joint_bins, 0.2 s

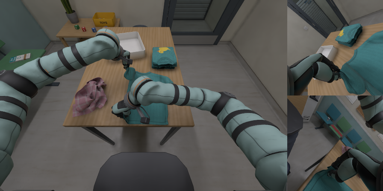R joints 64 24 -60 117 84 -84 28, 333 92 873, 1 0 -100, 0 100 0, 0, tips 13 26 104, 18 37 104, 3 36 104. L joints 75 46 -55 102 77 -92 81, 575 87 934, 0 1 -100, -97 25 0, 0, tips 13 -32 105, 18 -44 106, 4 -31 101. Torso joints 210. Base. Head 0 48. Camera 157 1 1318, 54 0 -84, 0 -100 0

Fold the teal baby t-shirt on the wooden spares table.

125 132 129 131 129 128 126 0 128 128 128 128 128 128 128 128 128 129 119 126 123 125 132 123 0 128 128 128 128 128 128 128 128 128 128 128 128 128 128 128
